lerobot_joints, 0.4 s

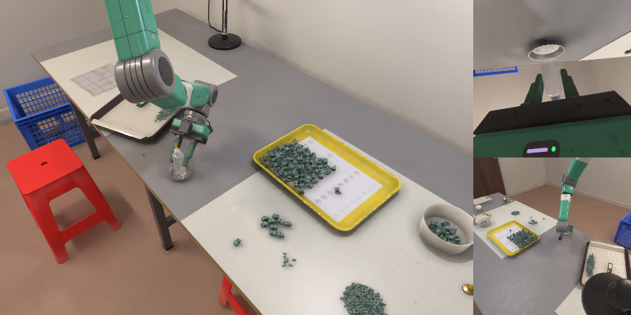R joints -63 -46 25 99 27 -112 7, -21 -152 59, -73 -36 -57, 44 -90 0, 34. Torso joints 340. Camera -353 -836 777, 46 56 -69, 77 -64 -1
{"j1.pos": -63.0, "j2.pos": -45.7, "j3.pos": 24.5, "j4.pos": 99.2, "j5.pos": 27.4, "j6.pos": -112.4, "j7.pos": 7.0, "grip.pos": 30, "t1.pos": 339.8}

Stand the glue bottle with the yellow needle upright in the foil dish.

{"j1.pos": -63.5, "j2.pos": -44.1, "j3.pos": 24.4, "j4.pos": 95.6, "j5.pos": 26.8, "j6.pos": -110.5, "j7.pos": 6.4, "grip.pos": 29, "t1.pos": 339.8}
